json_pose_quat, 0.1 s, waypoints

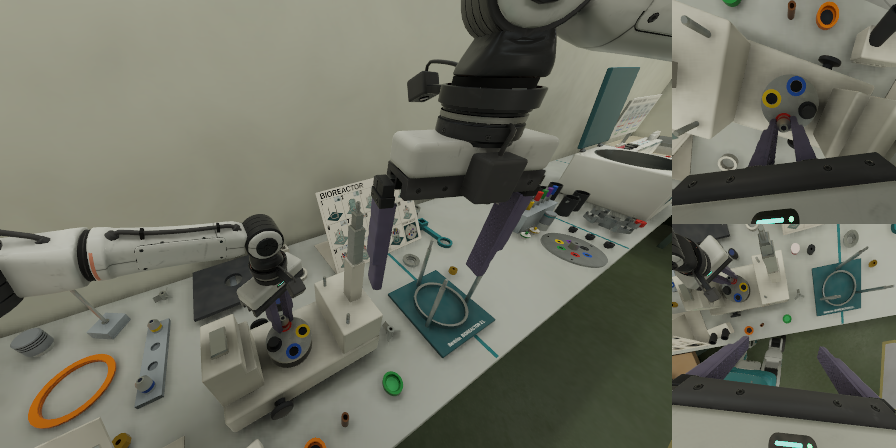R 336 -162 1160, 0 0 -100, 0 -100 0, 128. L 475 63 876, 0 0 -100, -72 70 -1, 24. Base. Head -9 35. Camera 157 -14 1373, 81 -13 -58, -16 -99 0
{"right": {"position": [0.336, -0.162, 1.160], "rotation": [0.000, -1.000, 0.000, 0.000], "gripper": 0.128}, "left": {"position": [0.475, 0.063, 0.876], "rotation": [0.001, -0.389, 0.921, -0.002], "gripper": 0.024}, "base": [0.000, 0.000, 0.000], "head": [-0.160, 0.616]}

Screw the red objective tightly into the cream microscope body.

{"left": {"position": [0.474, 0.062, 0.876], "rotation": [0.001, -0.391, 0.920, -0.005], "gripper": 0.035}}
